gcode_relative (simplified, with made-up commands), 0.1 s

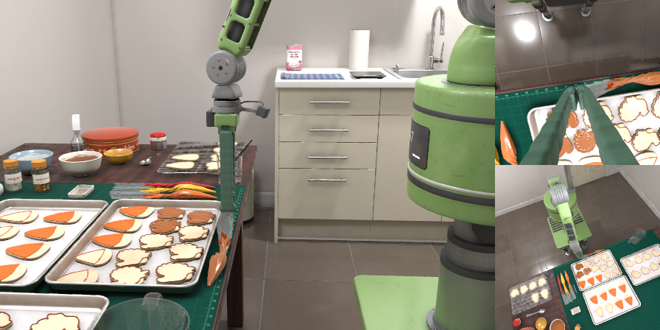R 625 -26 71, 0 6 -100, 0 100 6, 0. Camera 487 1159 517, 7 -96 -28, -100 -7 -1

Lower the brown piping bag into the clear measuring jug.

G91 G1 X-0.1 Y8.1 Z20.9 A-1.0 B0.2 C-0.1 S0.4
